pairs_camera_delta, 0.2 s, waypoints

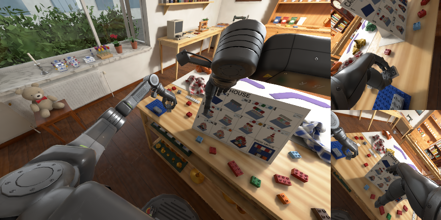R 158 -32 400, 2 71 70, 42 -64 64, 96, tips 15 -12 123, 21 106 124, 4 106 125, -13 107 122, -28 104 102. L 27 -21 755, 2 71 70, -100 3 0, 25, tips 15 -25 124, 25 -65 125, 6 -66 125, -10 -41 57, -21 -40 52. Base. Head 25 42. Camera 594, -2 -71 -70

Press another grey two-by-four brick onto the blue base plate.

R: position x=+0 y=+0 z=+1 rotation rx=+0.1 ry=-0.1 rz=+0.1 | L: position x=-28 y=-14 z=+10 rotation rx=-0.3 ry=-6.7 rz=-6.7 grip=-14 thumb thumb_x=+4 thumb_y=-36 thumb_z=-14 index index_x=-3 index_y=+18 index_z=-7 middle middle_x=-1 middle_y=+18 middle_z=-7 ring ring_x=+0 ring_y=+0 ring_z=+0 little little_x=+0 little_y=+0 little_z=+0 | base forward=+0 left=+0 turn_left=+0.1
